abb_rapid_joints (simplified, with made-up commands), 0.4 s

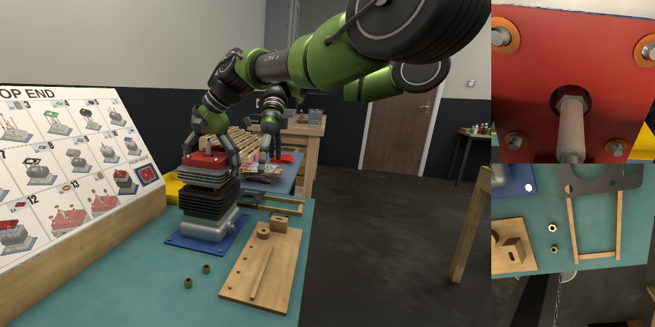R joints 12 0 91 39 -100 79, 451 -233 153, 0 0 -100, 5 -100 0, 126, tips 0 -84 140, 12 84 141, -12 82 143. L joints -36 17 71 -29 -59 -131, 550 -62 167, 0 0 -100, 100 8 0, 105, tips 0 60 145, 12 -62 147, -12 -62 147. Torso joints 844. Base. Camera 252 468 354, 35 -90 -27, -93 -37 4
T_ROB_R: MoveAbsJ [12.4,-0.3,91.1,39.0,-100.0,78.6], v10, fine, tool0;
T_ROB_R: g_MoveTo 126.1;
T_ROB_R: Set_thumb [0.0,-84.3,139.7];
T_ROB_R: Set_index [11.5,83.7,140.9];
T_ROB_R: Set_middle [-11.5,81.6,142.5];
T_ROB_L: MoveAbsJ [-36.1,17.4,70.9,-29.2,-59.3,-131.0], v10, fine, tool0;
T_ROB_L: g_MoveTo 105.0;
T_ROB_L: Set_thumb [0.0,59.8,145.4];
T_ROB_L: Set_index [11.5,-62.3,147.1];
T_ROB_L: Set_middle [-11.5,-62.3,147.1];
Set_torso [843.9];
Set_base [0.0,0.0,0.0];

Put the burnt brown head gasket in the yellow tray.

T_ROB_R: MoveAbsJ [12.4,-0.3,91.0,39.0,-99.9,78.6], v10, fine, tool0;
T_ROB_R: g_MoveTo 125.6;
T_ROB_R: Set_thumb [0.0,-75.4,144.2];
T_ROB_R: Set_index [11.5,74.0,145.8];
T_ROB_R: Set_middle [-11.5,73.4,146.0];
T_ROB_L: MoveAbsJ [-36.1,16.9,81.5,-26.9,-68.0,-136.3], v150, fine, tool0;
T_ROB_L: g_MoveTo 90.4;
T_ROB_L: Set_thumb [0.0,11.2,140.0];
T_ROB_L: Set_index [11.5,-19.1,145.1];
T_ROB_L: Set_middle [-11.5,-19.1,145.1];
Set_base [0.0,-0.1,0.0];
